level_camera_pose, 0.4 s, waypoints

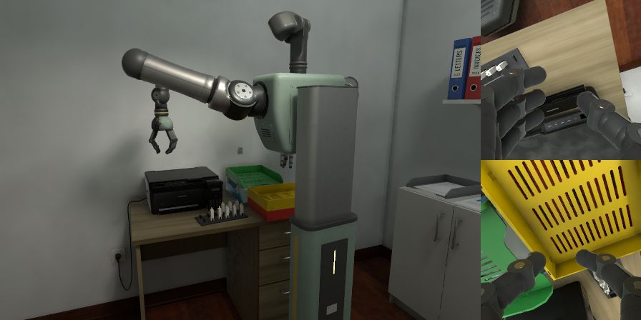R 231 338 1613, -17 98 -2, -2 -3 -100, 27, tips 0 -23 145, 23 101 131, 0 22 146, -23 103 129. L -338 209 1321, 1 100 -1, -100 1 7, 29, tips 0 25 145, 23 -22 147, 0 -22 147, -23 -23 147. Base. Camera 582, 0 19 98, 100 1 0
R558585653483598498498497400027t500500500i500500500m500500500r500500500 L415552580501600499400501507029t500500500i500500500m500500500r500500500 B500500500

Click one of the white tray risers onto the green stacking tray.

R558584652483598498498498400027i500502498r500499500 L416552579500600499400500507029r500499500 B529524591
